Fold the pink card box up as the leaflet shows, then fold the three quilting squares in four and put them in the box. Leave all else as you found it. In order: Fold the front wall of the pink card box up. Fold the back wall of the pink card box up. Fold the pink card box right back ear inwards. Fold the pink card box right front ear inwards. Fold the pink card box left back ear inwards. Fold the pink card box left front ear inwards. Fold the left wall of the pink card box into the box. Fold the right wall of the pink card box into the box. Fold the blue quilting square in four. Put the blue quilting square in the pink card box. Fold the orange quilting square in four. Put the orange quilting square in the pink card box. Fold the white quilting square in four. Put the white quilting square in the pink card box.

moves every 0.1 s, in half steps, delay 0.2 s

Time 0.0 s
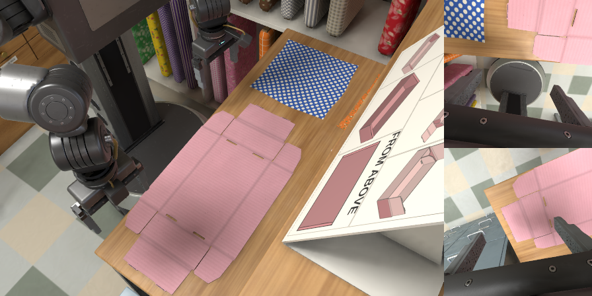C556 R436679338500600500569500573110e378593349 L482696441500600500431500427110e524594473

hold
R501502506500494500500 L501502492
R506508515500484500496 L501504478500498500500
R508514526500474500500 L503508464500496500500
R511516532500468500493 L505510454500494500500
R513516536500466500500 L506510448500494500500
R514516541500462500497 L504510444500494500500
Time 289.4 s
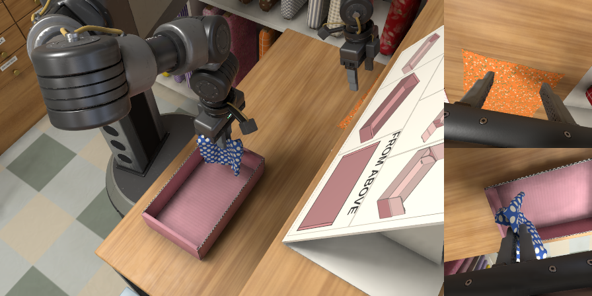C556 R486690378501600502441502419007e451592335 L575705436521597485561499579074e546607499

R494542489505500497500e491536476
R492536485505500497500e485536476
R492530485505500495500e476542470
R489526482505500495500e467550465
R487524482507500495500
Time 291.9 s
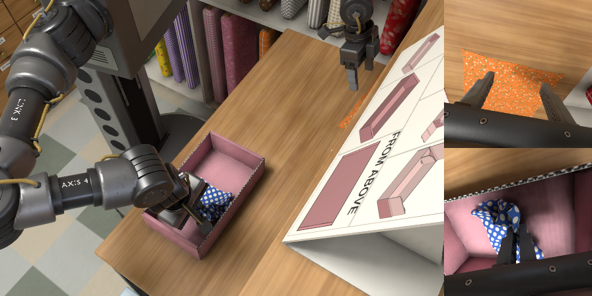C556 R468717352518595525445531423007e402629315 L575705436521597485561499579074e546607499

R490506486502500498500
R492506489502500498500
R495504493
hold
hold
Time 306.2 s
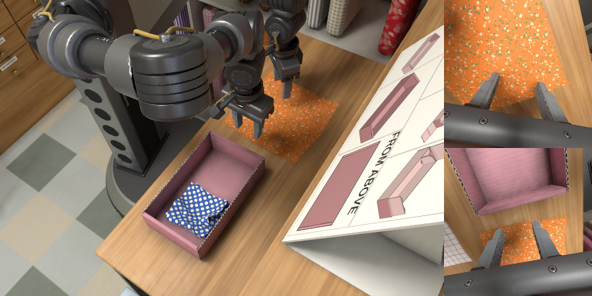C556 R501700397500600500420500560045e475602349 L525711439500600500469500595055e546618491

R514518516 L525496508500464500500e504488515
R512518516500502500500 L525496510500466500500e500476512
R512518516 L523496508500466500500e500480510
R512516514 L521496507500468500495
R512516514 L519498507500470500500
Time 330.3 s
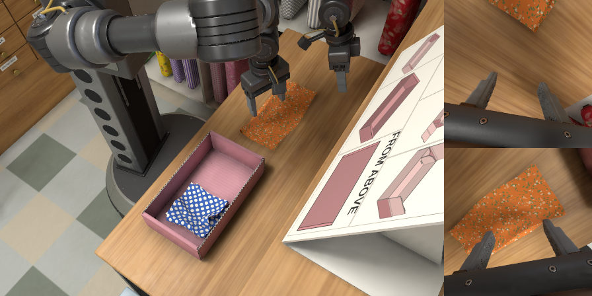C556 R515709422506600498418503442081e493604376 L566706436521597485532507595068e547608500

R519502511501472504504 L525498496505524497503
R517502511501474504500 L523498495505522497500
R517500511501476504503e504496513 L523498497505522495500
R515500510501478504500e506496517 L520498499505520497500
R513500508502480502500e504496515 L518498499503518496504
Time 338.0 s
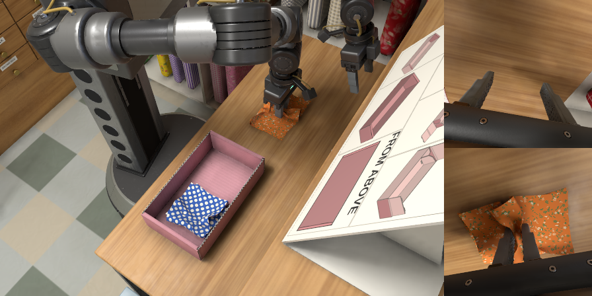C556 R523721425500600500442500419011e499614383 L575705435521597485558500582075e546608498

R498506498500500500495
R496506497500500500495
R496506497500500502495
R498506498500500502495
hold
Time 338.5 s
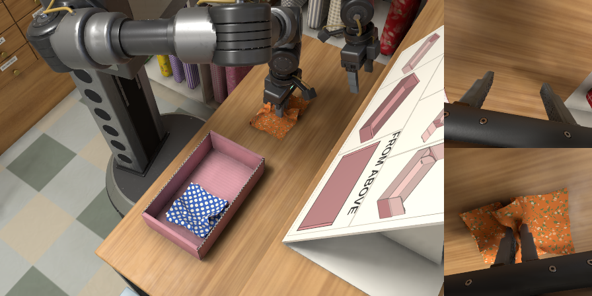C556 R523721425500600500442501419005e498614382 L575705435521597485558500582075e546608498

hold
hold
R498506500500500500490
hold
hold
hold
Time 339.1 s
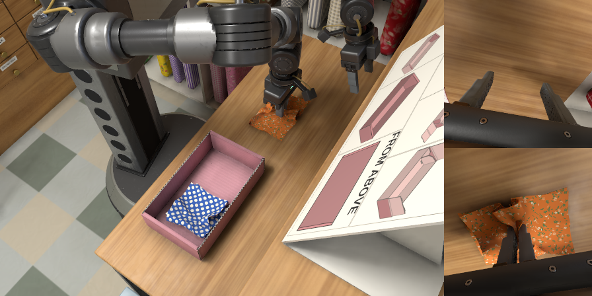C556 R523721425500600500441500419005e498614382 L575705435521597485558500582075e546608498

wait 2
R498500500
R498492500
R500484500
R500478500
R500474500
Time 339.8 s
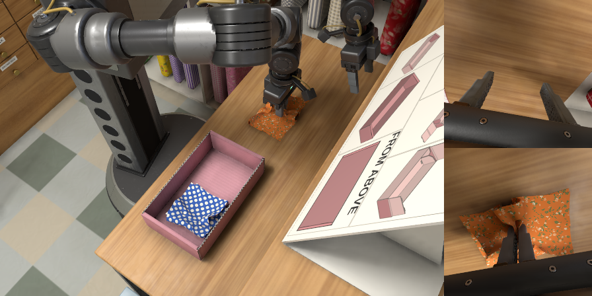C556 R523721425500600500441500419004e498613382 L575705435521597485558500582075e546608498

R500472500
R500470498
R500472500e493472503
R500472500
R498472500
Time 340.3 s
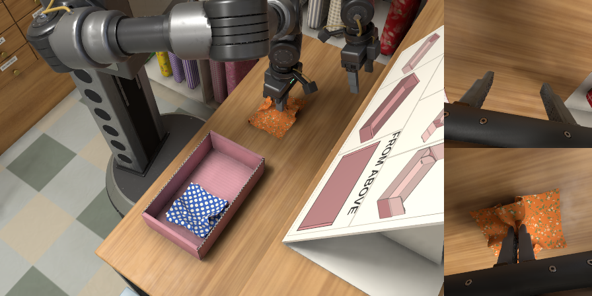C556 R523714425500600500441500419004e497608381 L575705435521597485558500582075e546608498

R500472500
R500472500
R500476500
R500478500
R500480500
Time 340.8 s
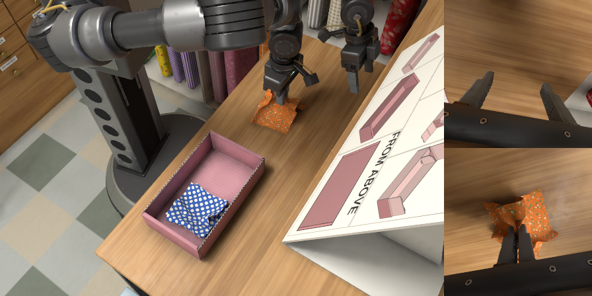C556 R523708425500600501441500419004e495603381 L575705435521597485558500582075e546608498

R500484500
hold
hold
hold
hold
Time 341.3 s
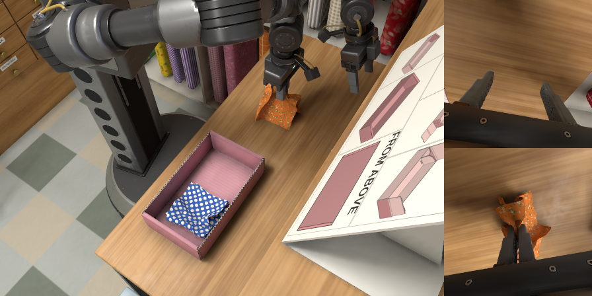C556 R523704425500600500441500419004e494601381 L575705435521597485558500582075e546608498

R496488497
R493474495
R491462491
R492460489
R490458488
R490456488
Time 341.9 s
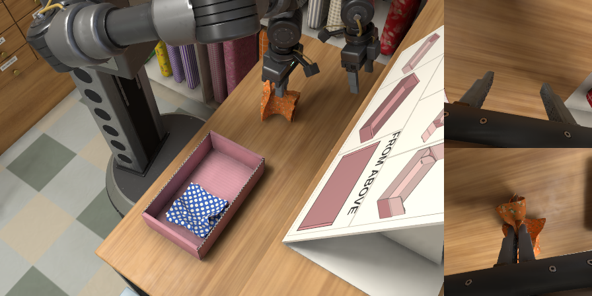C556 R521698424500600500441501419004e492597379 L575705435521597485558500582075e546608498

R490456486
R488456486
R486460486e475466490
R486464484
R485470480
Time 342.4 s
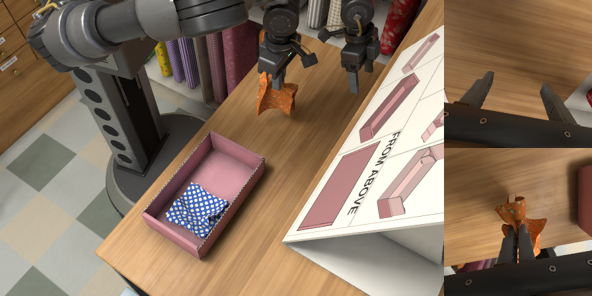C556 R519688421500600501441501419004e486589375 L575705435521597485558500582075e546608498

R481474479
R480476475
R476476472
R474476470
R473478468
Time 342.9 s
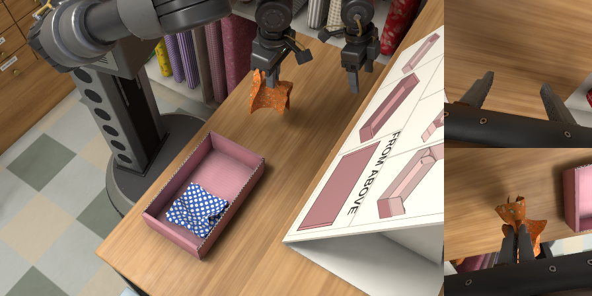C556 R514682415500600501441501419004e480584370 L575705435521597485558500582075e546608498

R469480465
R469482463
R467484463
R467488463
R467490461e464488468
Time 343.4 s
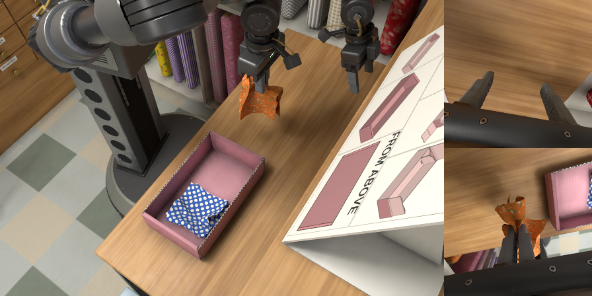C556 R507677407500600501441501419004e472581361 L575705435521597485558500582075e546608498

R467494461
R467496461
R467500461
R466500456
R462502454
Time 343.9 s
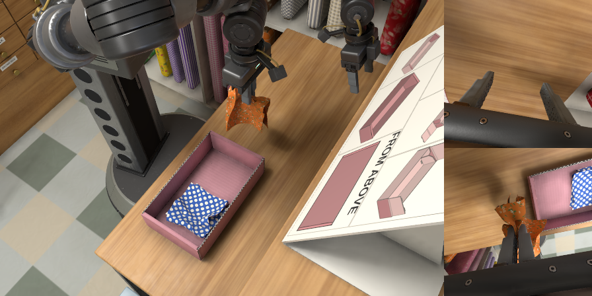C556 R499676396500600501441501419004e463579353 L575705435521597485558500582075e546608498

R462502454
R462504454
R463504452e454506467
R463506452e452504467
R464506454
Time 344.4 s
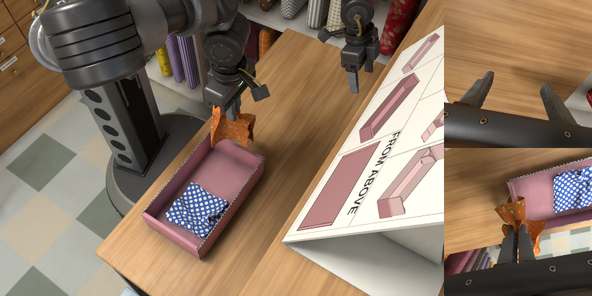C556 R490676385500600501442501419004e453581343 L575705435521597485558500582075e546608498

R464506456
R468506457
R470506459
R471508461
R471508461
